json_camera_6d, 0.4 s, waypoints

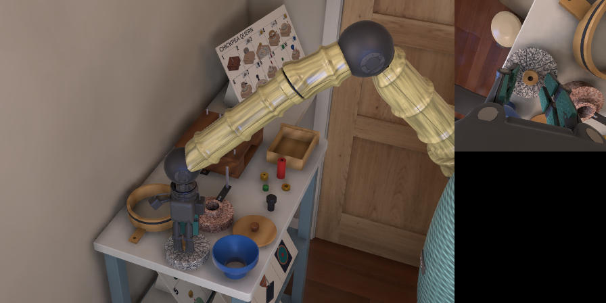R -103 216 1536, 0 80 60, 16 -60 79, 50. Camera 1158, 0 -80 -60
{"arm": {"position": [-0.103, 0.216, 1.536], "rotation": [-0.987, -0.096, 0.125, 0.158, -0.597, 0.787], "gripper": 0.050}}

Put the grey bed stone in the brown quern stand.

{"arm": {"position": [-0.104, 0.228, 1.546], "rotation": [-0.987, -0.097, 0.125, 0.158, -0.597, 0.787], "gripper": 0.050}}
